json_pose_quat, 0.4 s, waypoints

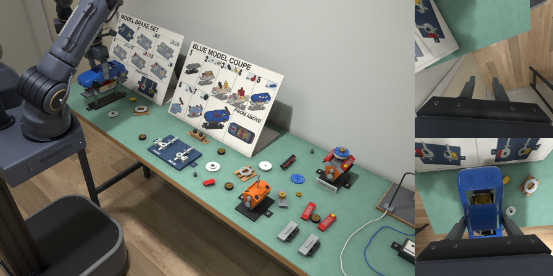R 390 22 137, 0 -1 -100, -4 -100 1, 78. L 451 297 165, 10 19 -98, -89 46 0, 39. Base. Camera -314 -1137 807, 60 51 -62, 64 -76 1
{"right": {"position": [0.390, 0.022, 0.137], "rotation": [0.005, 1.000, -0.020, -0.002], "gripper": 0.078}, "left": {"position": [0.451, 0.297, 0.165], "rotation": [0.095, -0.515, 0.850, 0.056], "gripper": 0.039}, "base": [0.000, 0.000, 0.000]}

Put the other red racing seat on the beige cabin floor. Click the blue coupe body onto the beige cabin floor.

{"right": {"position": [0.389, 0.022, 0.124], "rotation": [0.005, 1.000, -0.020, -0.001], "gripper": 0.066}, "left": {"position": [0.452, 0.297, 0.164], "rotation": [0.096, -0.514, 0.851, 0.059]}}
